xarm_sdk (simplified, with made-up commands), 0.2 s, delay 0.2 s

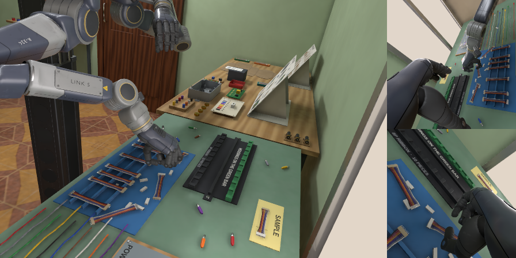R 339 -254 48, 1 0 -100, 100 9 1, 10, tips 18 29 106, 17 65 108, 6 44 74, -10 41 65, -22 40 59. L 252 38 319, 9 -24 -97, -33 91 -26, 96, tips 15 12 123, 21 -106 124, 4 -106 125, -13 -107 122, -28 -104 102. Base. Camera 437 -889 490, -4 90 -44, 99 10 12
right.set_servo_cartesian([339.3, -254.4, 48.1, 179.4, 0.0, 95.1])
right.set_gripper_position(89)
right.move_thumb(17.5, 29.3, 106.4)
right.move_index(17.4, 65.1, 108.0)
right.move_middle(6.3, 43.6, 73.8)
right.move_ring(-10.4, 40.7, 65.2)
right.move_little(-21.8, 39.6, 58.8)
left.set_servo_cartesian([252.1, 38.3, 318.7, -165.1, 0.0, -159.9])
left.set_gripper_position(850)
left.move_thumb(15.1, 12.0, 123.1)
left.move_index(21.1, -105.7, 124.2)
left.move_middle(4.0, -106.2, 125.3)
left.move_ring(-12.5, -106.9, 121.5)
left.move_little(-28.1, -104.4, 102.2)
base.move(0.0, 0.0, 0.0)

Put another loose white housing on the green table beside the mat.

right.set_servo_cartesian([344.4, -248.4, 44.6, 179.4, -0.1, 92.2])
right.set_gripper_position(72)
right.move_thumb(17.6, 31.3, 105.4)
right.move_index(17.4, 63.1, 107.0)
right.move_middle(6.3, 43.7, 74.1)
right.move_ring(-10.2, 39.7, 66.0)
right.move_little(-21.8, 39.6, 58.7)
left.set_servo_cartesian([252.2, 38.3, 318.8, -165.1, 0.0, -159.9])
base.move(0.1, 0.2, 0.0)
